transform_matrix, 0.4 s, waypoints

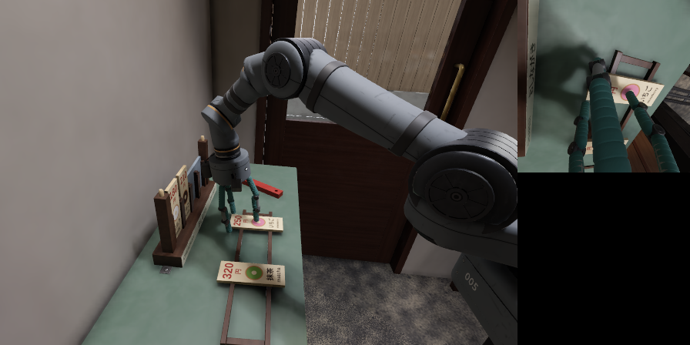R 525 -354 29, -16 -1 -99, -47 -88 8, 81. Camera 446 254 515, 5 -88 -48, -100 -8 5
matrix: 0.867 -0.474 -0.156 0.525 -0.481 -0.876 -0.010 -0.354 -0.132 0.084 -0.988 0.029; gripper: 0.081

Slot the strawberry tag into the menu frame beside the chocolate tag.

matrix: 0.867 -0.474 -0.154 0.525 -0.481 -0.877 -0.011 -0.354 -0.130 0.084 -0.988 0.027; gripper: 0.056
